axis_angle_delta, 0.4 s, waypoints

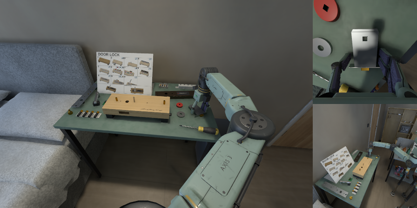R 723 -431 21, 0 0 -100, 11 -99 0, 74. Base. Head -16 40. Camera 238 -23 549, 74 -21 -64, -27 -96 0

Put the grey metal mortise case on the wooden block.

position: 0.0 0.0 0.1; rotation: -0.31 -0.95 0.02 0.5; gripper: 3.1
